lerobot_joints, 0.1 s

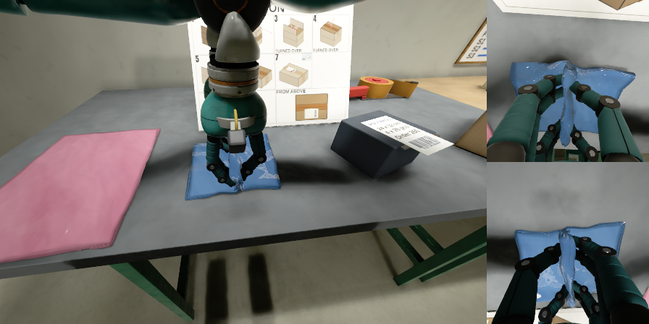R joints 86 35 -84 99 79 -76 -7, 412 -23 19, 0 2 -100, 0 100 2, 3, tips 0 -12 146, 12 7 148, -12 9 147. L joints 84 17 -71 63 74 -85 152, 513 -22 18, 0 2 -100, 0 -100 -2, 1, tips 0 10 146, 12 -8 147, -12 -8 146. Torso joints 474. Base. Head -7 40. Camera 191 -10 235, 76 -9 -65, -12 -99 0
{"right_j1.pos": 85.8, "right_j2.pos": 34.9, "right_j3.pos": -84.2, "right_j4.pos": 98.8, "right_j5.pos": 78.7, "right_j6.pos": -75.5, "right_j7.pos": -7.3, "right_grip.pos": 2, "right_thumb_x.pos": 0.0, "right_thumb_y.pos": -11.8, "right_thumb_z.pos": 146.4, "right_index_x.pos": 11.5, "right_index_y.pos": 7.1, "right_index_z.pos": 147.5, "right_middle_x.pos": -11.5, "right_middle_y.pos": 9.2, "right_middle_z.pos": 147.5, "left_j1.pos": 83.6, "left_j2.pos": 17.2, "left_j3.pos": -70.6, "left_j4.pos": 62.7, "left_j5.pos": 73.8, "left_j6.pos": -84.9, "left_j7.pos": 151.6, "left_grip.pos": 1, "left_thumb_x.pos": 0.0, "left_thumb_y.pos": 10.2, "left_thumb_z.pos": 145.9, "left_index_x.pos": 11.5, "left_index_y.pos": -7.6, "left_index_z.pos": 146.8, "left_middle_x.pos": -11.5, "left_middle_y.pos": -8.2, "left_middle_z.pos": 146.4, "t1.pos": 473.7, "forward.pos": 0.0, "left.pos": 0.0, "turn_left.pos": 0.0, "pan.pos": -7.1, "tilt.pos": 40.4}

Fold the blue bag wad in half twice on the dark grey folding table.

{"right_j1.pos": 85.7, "right_j2.pos": 34.9, "right_j3.pos": -84.4, "right_j4.pos": 98.6, "right_j5.pos": 78.6, "right_j6.pos": -75.6, "right_j7.pos": -7.4, "right_grip.pos": 0, "right_thumb_x.pos": 0.0, "right_thumb_y.pos": 0.2, "right_thumb_z.pos": 141.4, "right_index_x.pos": 11.5, "right_index_y.pos": -3.6, "right_index_z.pos": 143.3, "right_middle_x.pos": -11.5, "right_middle_y.pos": 0.0, "right_middle_z.pos": 143.5, "left_j1.pos": 83.5, "left_j2.pos": 17.1, "left_j3.pos": -70.7, "left_j4.pos": 62.4, "left_j5.pos": 73.7, "left_j6.pos": -84.8, "left_j7.pos": 151.5, "left_grip.pos": 0, "left_thumb_x.pos": 0.0, "left_thumb_y.pos": -18.1, "left_thumb_z.pos": 129.4, "left_index_x.pos": 11.5, "left_index_y.pos": 13.1, "left_index_z.pos": 136.2, "left_middle_x.pos": -11.5, "left_middle_y.pos": 13.2, "left_middle_z.pos": 135.9, "t1.pos": 473.0, "forward.pos": 0.0, "left.pos": 0.0, "turn_left.pos": 0.0, "pan.pos": -7.0, "tilt.pos": 40.3}
